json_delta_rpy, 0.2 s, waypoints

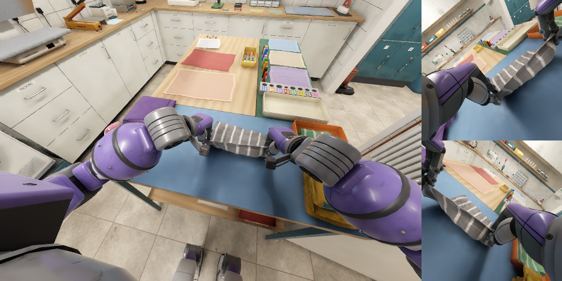R 408 -115 109, 15 3 -99, 97 17 15, 0, tips 16 43 124, 17 55 126, 5 50 126, -13 47 122. L 410 96 110, 14 -4 -99, -96 23 -15, 0, tips 16 -40 125, 22 -53 127, 4 -51 125, -13 -47 122. Base. Camera 121 16 501, 58 13 -80, 21 -98 0

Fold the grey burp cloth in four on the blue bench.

{"right": {"position": {"x": 10.8, "y": -2.8, "z": 0.0}, "rotation": {"roll": -0.1, "pitch": 0.4, "yaw": -0.3}, "grip": 0.01, "thumb": {"thumb_x": 1.6, "thumb_y": 23.8, "thumb_z": -11.2}, "index": {"index_x": 2.4, "index_y": -18.4, "index_z": -7.0}, "middle": {"middle_x": 0.1, "middle_y": -9.4, "middle_z": -5.2}, "ring": {"ring_x": 0.0, "ring_y": 0.7, "ring_z": 0.0}}, "left": {"position": {"x": 15.7, "y": -1.7, "z": 0.0}, "rotation": {"roll": 0.4, "pitch": 3.1, "yaw": 1.0}, "thumb": {"thumb_x": 1.8, "thumb_y": -22.4, "thumb_z": -10.1}, "index": {"index_x": -2.8, "index_y": 17.5, "index_z": -7.2}, "middle": {"middle_x": 0.5, "middle_y": 6.0, "middle_z": -3.2}, "ring": {"ring_x": 0.0, "ring_y": 0.1, "ring_z": 0.0}}, "base": {"forward": 0.0, "left": 0.2, "turn_left": 0.0}}
